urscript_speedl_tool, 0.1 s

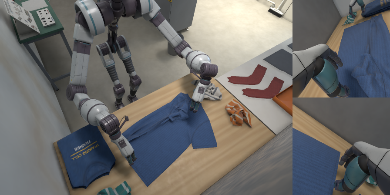R -108 1076 319, 4 100 -7, 54 -8 -84, 52, tips 21 22 153, 30 94 155, 6 95 154. L 316 1028 642, 0 100 0, 32 0 95, 68, tips 22 -12 153, 30 -100 155, 6 -100 155. Base. Camera 1971, 0 83 56, 100 0 0

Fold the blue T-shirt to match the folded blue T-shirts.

speedl(in_tool([0.000, 0.000, 0.000, 0.00, 0.00, 0.00]), a=5) # right
rq_move(143) # right
set_thumb([0.000, 0.000, 0.000]) # right
set_index([0.000, 0.000, 0.000]) # right
set_middle([0.000, 0.000, 0.000]) # right
speedl(in_tool([0.023, -0.027, 0.054, 0.00, -0.01, 0.57]), a=5) # left
rq_move(141) # left
set_thumb([0.000, 0.000, 0.000]) # left
set_index([0.000, -0.016, 0.004]) # left
set_middle([0.000, -0.013, 0.004]) # left
set_base([0.000, 0.000, 0.00])
